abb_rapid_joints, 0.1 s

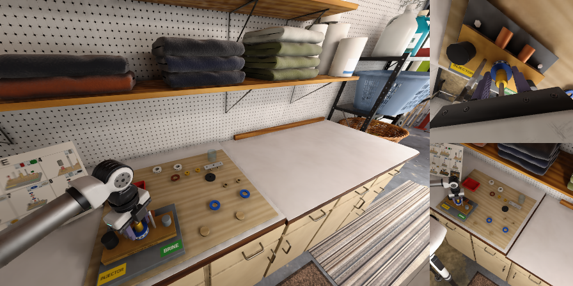R joints -81 101 79 130 74 92 84, 583 89 91, 0 0 -100, 71 -70 0, 45. Torso joints 675. Base. Camera 253 -35 557, 79 -33 -51, -39 -92 0
MoveAbsJ [-81.3,100.7,78.8,130.2,74.4,91.7,84.3], vmax, fine, tool0;
g_MoveTo 44.8;
Set_torso [675.1];
Set_base [0.0,0.0,0.0];

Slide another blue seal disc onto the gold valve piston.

g_MoveTo 59.8;
Set_base [0.1,0.0,0.0];
